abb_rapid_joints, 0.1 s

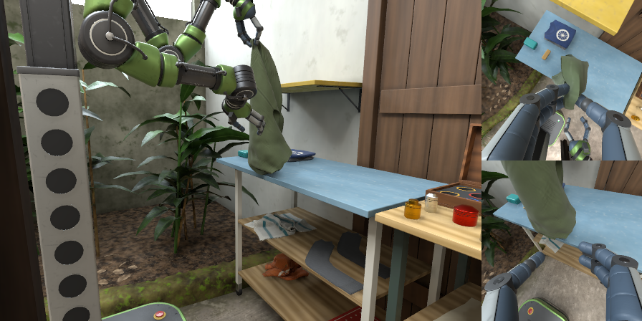R joints -1 -19 104 62 -74 29, 451 -66 1003, 69 39 -61, 49 -87 0, 51, tips 0 -35 145, 12 34 146, -12 34 147. L joints -17 21 132 16 -108 134, 546 88 1323, 39 18 -90, 42 -91 0, 2, tips 0 22 143, 12 4 145, -12 3 145. Torso joints 834. Base. Camera -79 -926 1073, 49 85 -18, 87 -50 0
T_ROB_R: MoveAbsJ [-1.5,-19.4,104.2,62.2,-74.0,28.7], vmax, fine, tool0;
T_ROB_R: g_MoveTo 51.4;
T_ROB_R: Set_thumb [0.0,-34.8,145.4];
T_ROB_R: Set_index [11.5,33.8,146.5];
T_ROB_R: Set_middle [-11.5,33.7,146.8];
T_ROB_L: MoveAbsJ [-17.3,21.1,131.6,15.8,-107.7,133.7], vmax, fine, tool0;
T_ROB_L: g_MoveTo 2.0;
T_ROB_L: Set_thumb [0.0,22.4,143.4];
T_ROB_L: Set_index [11.5,3.8,145.0];
T_ROB_L: Set_middle [-11.5,2.8,145.2];
Set_torso [834.2];
Set_base [0.0,0.0,0.0];

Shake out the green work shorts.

T_ROB_R: MoveAbsJ [-1.4,-17.9,102.5,62.2,-74.1,29.0], vmax, fine, tool0;
T_ROB_R: g_MoveTo 52.3;
T_ROB_R: Set_thumb [0.0,-35.2,145.5];
T_ROB_R: Set_index [11.5,33.9,146.5];
T_ROB_R: Set_middle [-11.5,34.0,146.9];
T_ROB_L: MoveAbsJ [-16.8,21.8,129.3,16.2,-106.5,133.1], vmax, fine, tool0;
T_ROB_L: g_MoveTo 0.0;
T_ROB_L: Set_thumb [0.0,2.4,136.1];
T_ROB_L: Set_index [11.5,18.7,136.0];
T_ROB_L: Set_middle [-11.5,18.9,135.8];
Set_base [-41.5,-0.1,-0.1];
